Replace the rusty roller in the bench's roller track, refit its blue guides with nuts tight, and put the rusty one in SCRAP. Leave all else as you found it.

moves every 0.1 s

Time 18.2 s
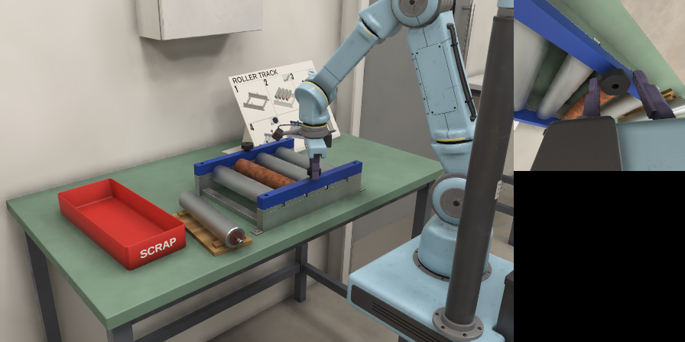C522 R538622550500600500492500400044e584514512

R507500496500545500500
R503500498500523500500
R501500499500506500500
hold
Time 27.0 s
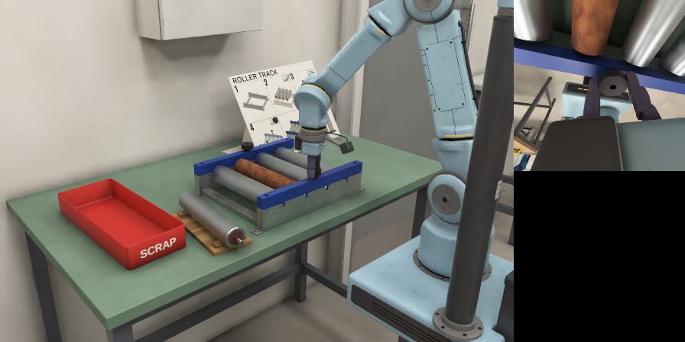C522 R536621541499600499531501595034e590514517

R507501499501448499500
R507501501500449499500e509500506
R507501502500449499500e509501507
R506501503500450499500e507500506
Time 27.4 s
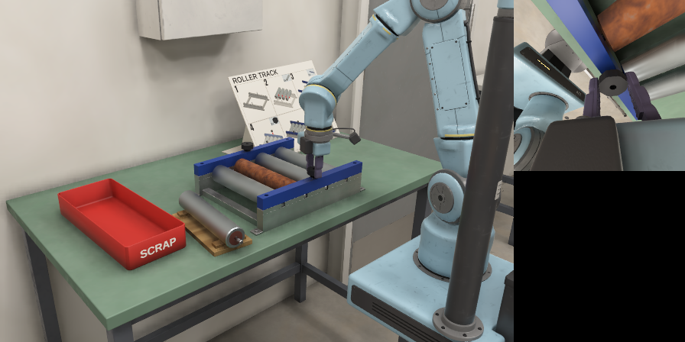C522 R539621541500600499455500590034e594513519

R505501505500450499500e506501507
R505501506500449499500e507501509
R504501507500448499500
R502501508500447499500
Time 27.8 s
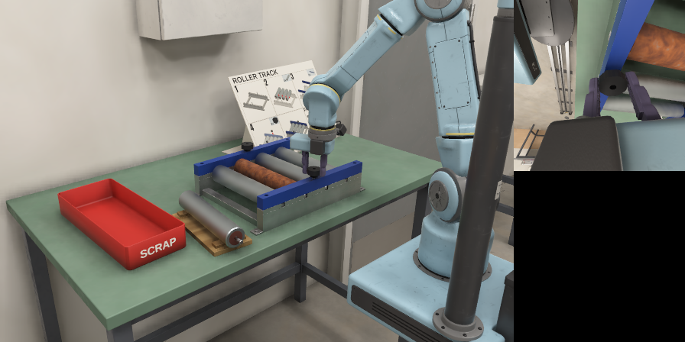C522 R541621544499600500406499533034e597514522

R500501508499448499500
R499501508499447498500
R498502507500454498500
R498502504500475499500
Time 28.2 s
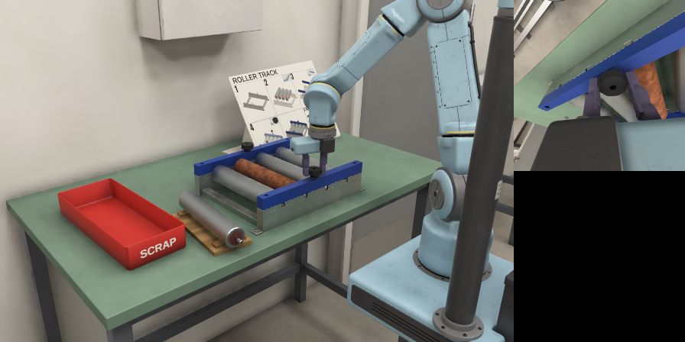C522 R541621546499600500405499469034e600515528

hold
hold
R501502500500505499510
R502502499500513499500
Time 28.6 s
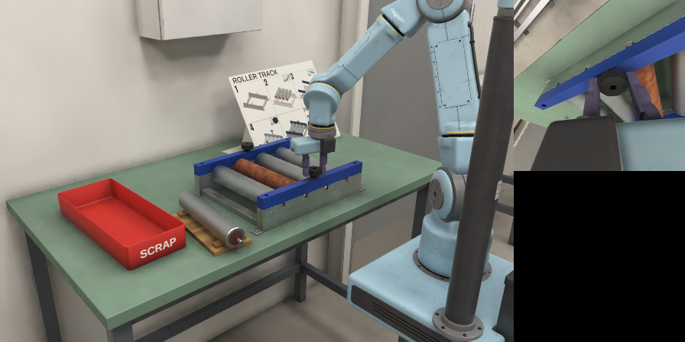C522 R542621547499600500406499467039e600515528

R503501496500531499500
R502500492500548500500
R500499490501553501500
R498499491501553501500
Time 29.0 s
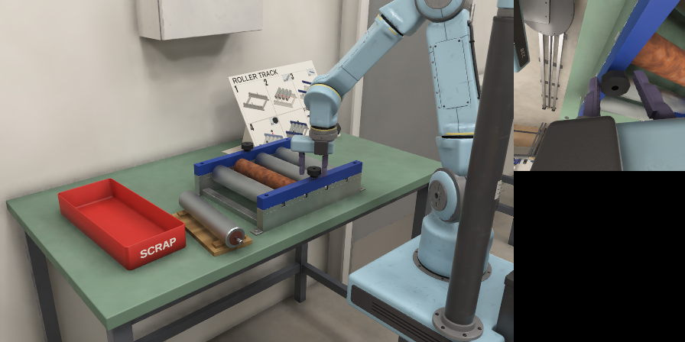C522 R542621543500600500406500534044e598514523

R496500492501552501500
R494500493500551500500
R493500494500551500500
R492500496501551501500
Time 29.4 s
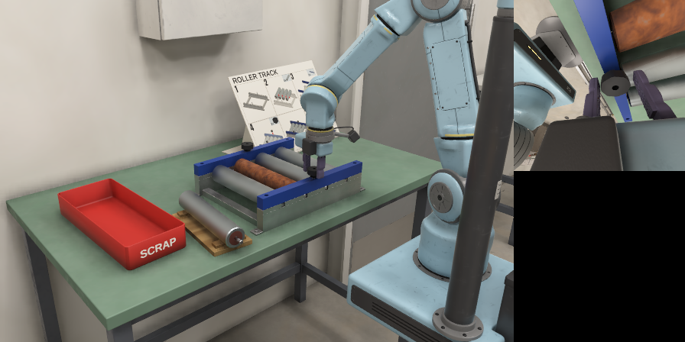C522 R539621541500600500456500590044e595513519

R491500497501551501500
R491499499500550501500
R491500501500551501500
R491500502500553500500
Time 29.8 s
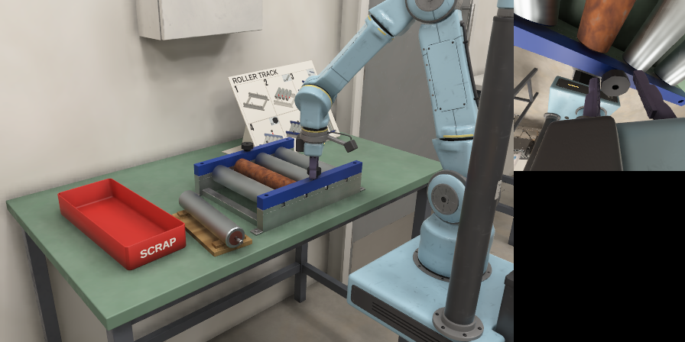C522 R536621540500600500531500595044e591513517

R491500504500553500500
R492500506501553500500
R494500507501554501500
R495500508500554501500
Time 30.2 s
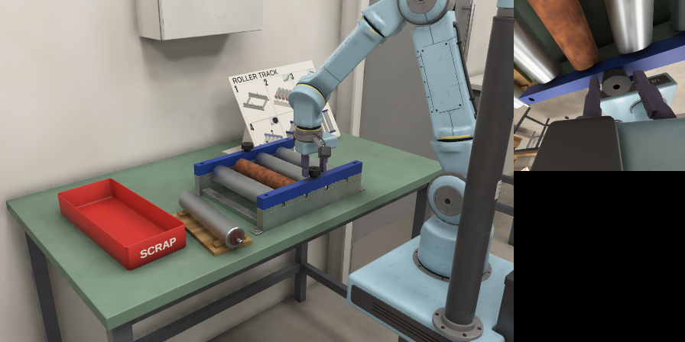C522 R532621543500600500590500544044e588514516

R498500509500554501500
R499500510500555500500
R501499510500556500500
R503500509500556501500
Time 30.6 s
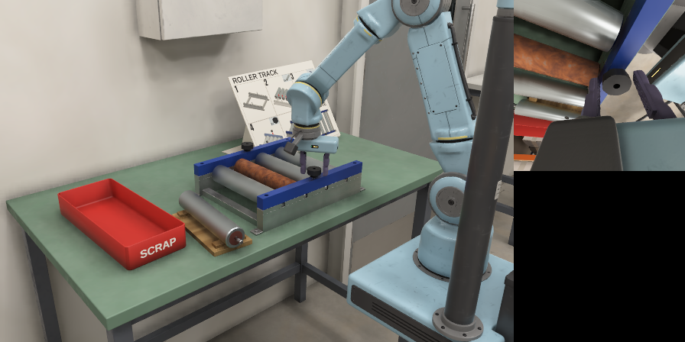C522 R532621547500600500593500463044e585515516

R505500508501555501500
R507500507500556501500
R508500506500556501500
R509500504500556500500
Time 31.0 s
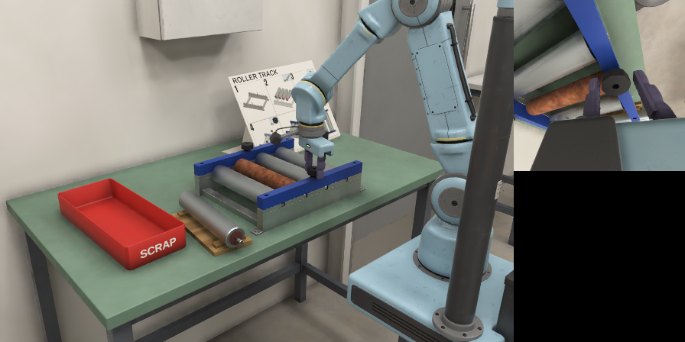C522 R535621550500600500535500406044e584514514

R509500500500555500500
R509500498500554500500
R507500498500538500500
R502500499500515500500
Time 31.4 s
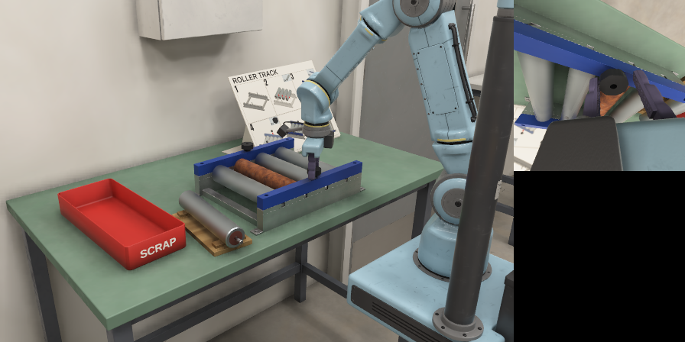C522 R538621550500600500471500404044e585514511

hold
hold
R499500499500495500460
R498500499500487500460
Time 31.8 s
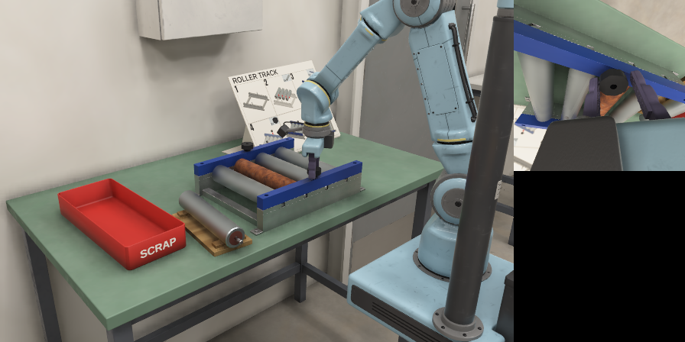C522 R538621550500600500475500403036e585514511

R495500499500470500460
R492499499500455500500
R492499498500447500500
R492499497500444500500e503501509
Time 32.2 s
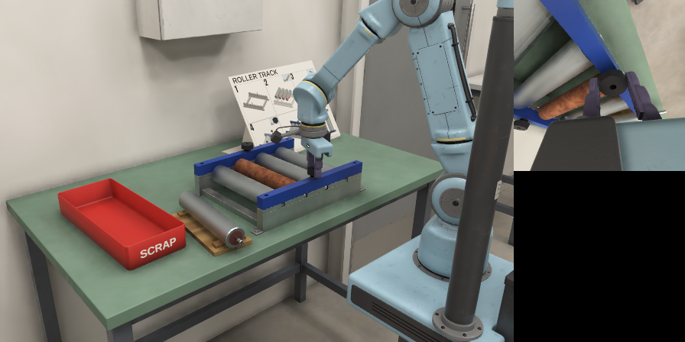C522 R536621549500600500540500409035e585514512

R492499495500443499500
R493499494500443499500
R495499493500444499500
R497499492499445499500
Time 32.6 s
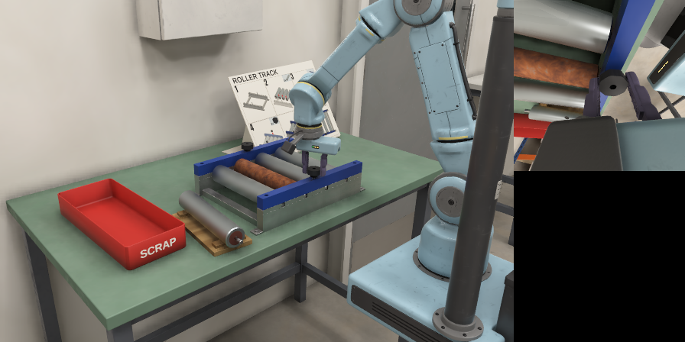C522 R533621546500600500595501470035e586514515

R498499492499443499500
R500499492500444499500
R502499492500445498500
R503499493500446498500
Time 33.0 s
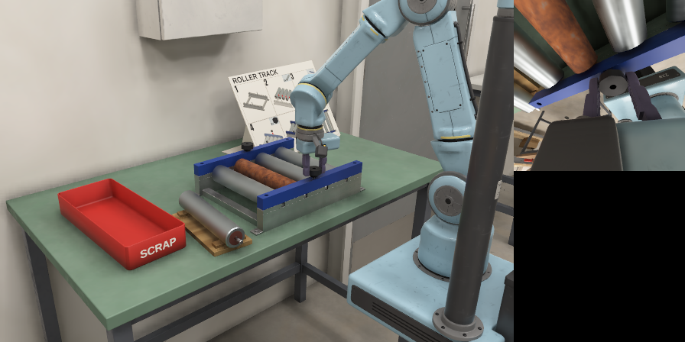C522 R534621543499600500586501551035e588514516

R505499494500447498500
R506499496500448498500
R506499497500449498500
R507499498501448499500
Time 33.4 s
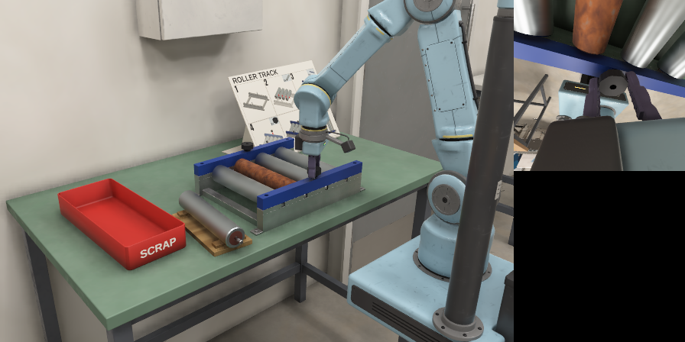C522 R536621541500600499526501597035e591513517

R507499500501449499500e509499503
R507499501501448499500e509499505
R507499503501449499500
R506499504501449499500
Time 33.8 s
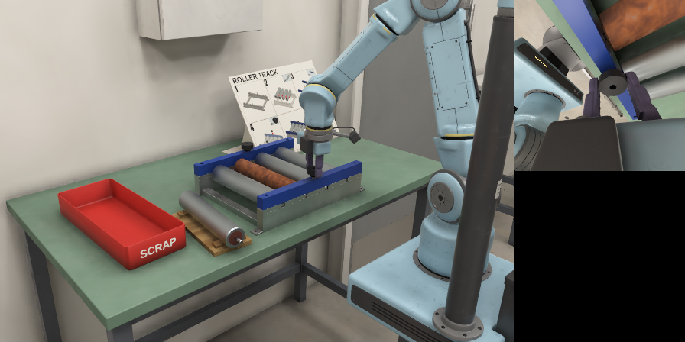C522 R539621541500600500451500587035e594513518

R505499505500448499500
R505499506499449499500
R503500507499449500500
R502500507499449500500
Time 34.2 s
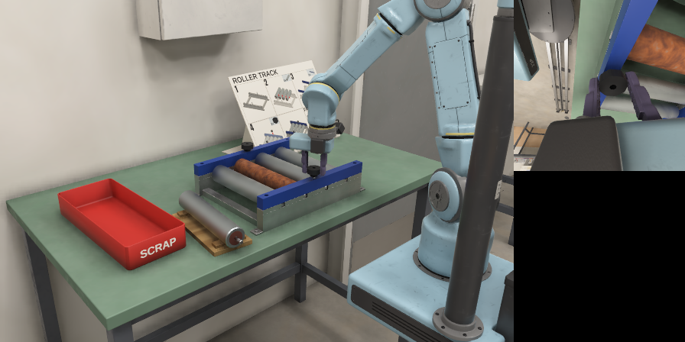C522 R541620543500600500407500538035e597513521

R500500508499448500500
R499500508500447499500e508505518
R498500506500460500500
R499500503499480500500
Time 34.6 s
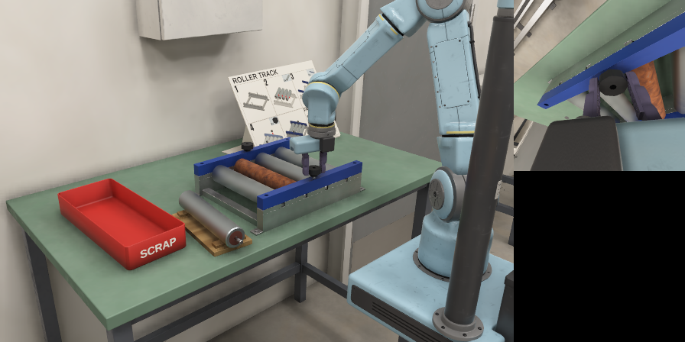C522 R541620547500600500407500464035e600515527

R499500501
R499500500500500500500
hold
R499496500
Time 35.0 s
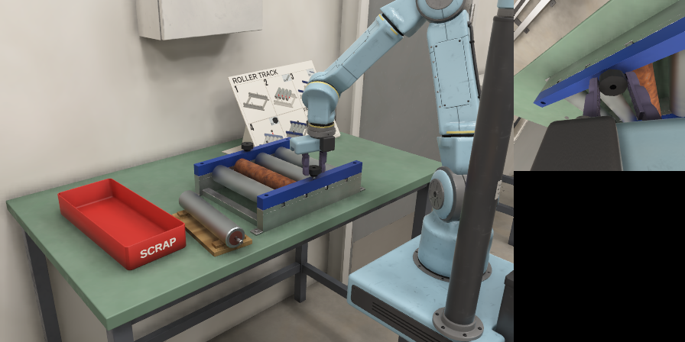C522 R541620547500600500407500462035e600515528

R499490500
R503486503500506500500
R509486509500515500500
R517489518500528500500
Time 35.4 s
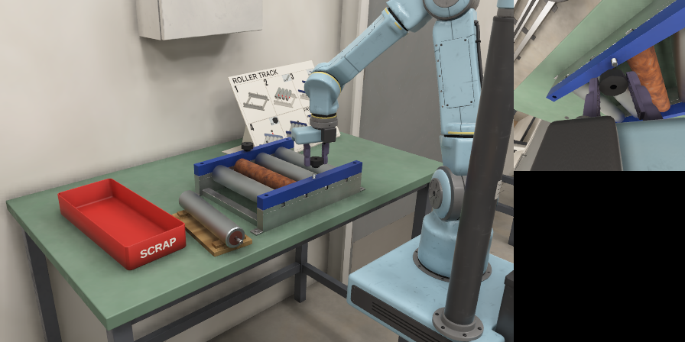C522 R543615549500600500404500472036e602513523

R524493525500540500500
R529496531501549500500
R532498534501555501500
R534499535501558501500
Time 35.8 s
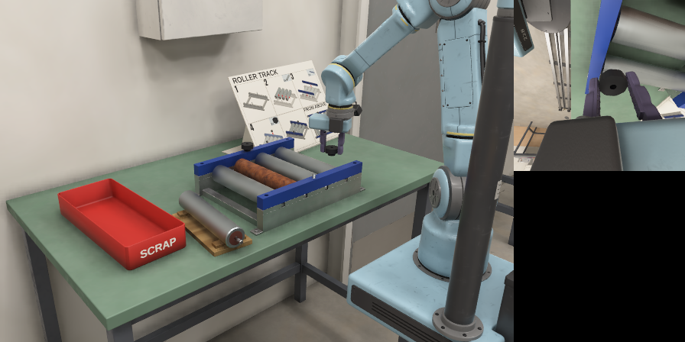C522 R557613563499600500414500551035e605512520

R535500536501558500500
R534500535501556500500
R533500536501557500500
R534499537501558500500
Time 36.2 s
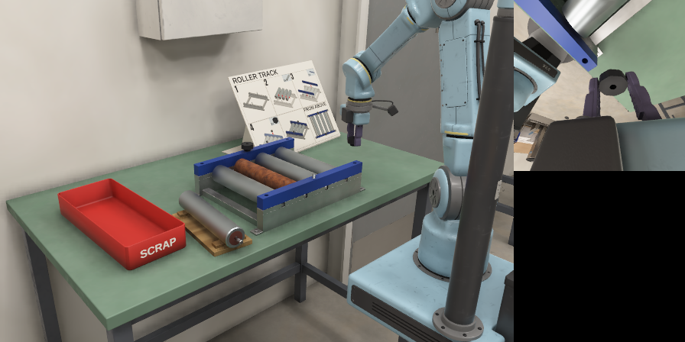C522 R571613579499600500484500599035e607513523

R533500536500557500500
R534500535500557500500
R534500536501558500500
R533500536501557499500
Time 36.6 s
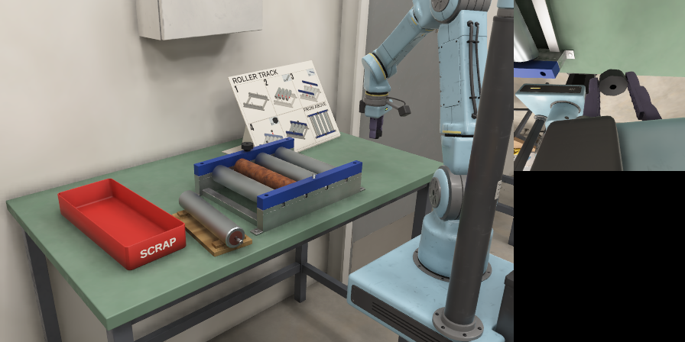C522 R586613595499600500565500576035e609515529

R533502536500557499500
R532511535500555500500
R528526530501547500500
R521539523501536500500e503518534
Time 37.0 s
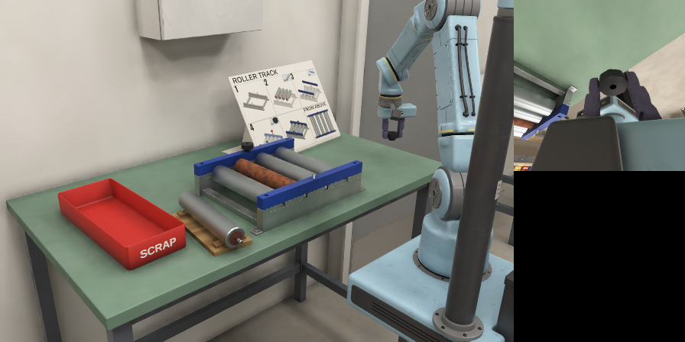C522 R599621609500600500599500510035e610520541

R513548515501524500500
R508549508501513500500
R502542503500505500500
R501532501500502500500
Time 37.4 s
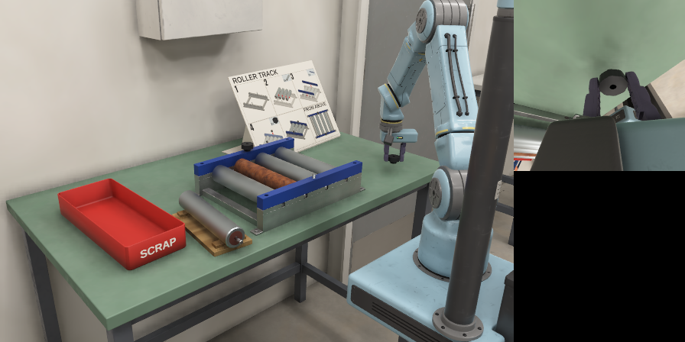C522 R602640612500600500600500492035e610529555

R500522500
R500513499
hold
hold
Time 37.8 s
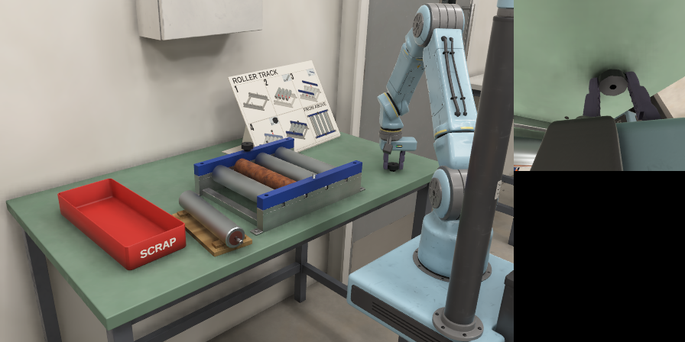C522 R603645612500600500600500492035e609532558

hold
R499500500500500500513
hold
R500500500
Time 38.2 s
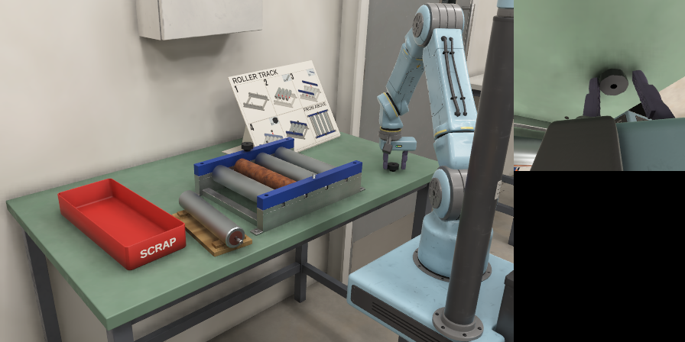C522 R602645612500600500600500492043e609531558

hold
R500496500
R498489500
R497476500
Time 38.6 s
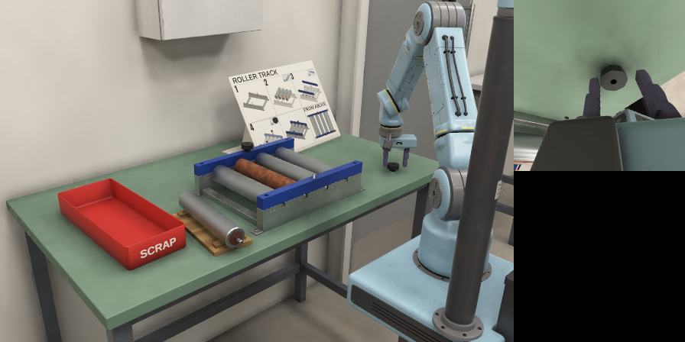C522 R602642612500600500600500492048e609530557

R497462500500501500500
R494450500500505500500
R487444499500510500500
R474449497500518500500
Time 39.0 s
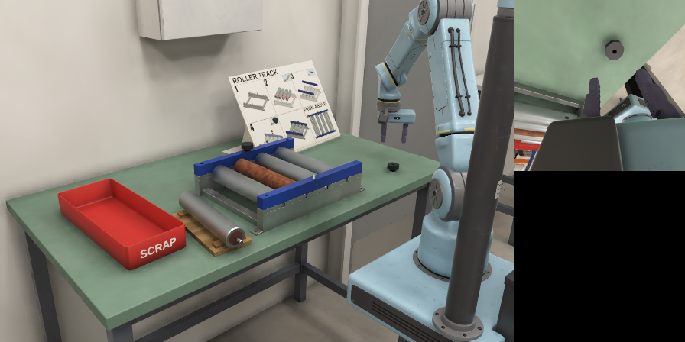C522 R598620612500600500598500481048e608523546

R460459495500528500500
R449474494500535500500
R446489494500537500500
R444498494500538500500
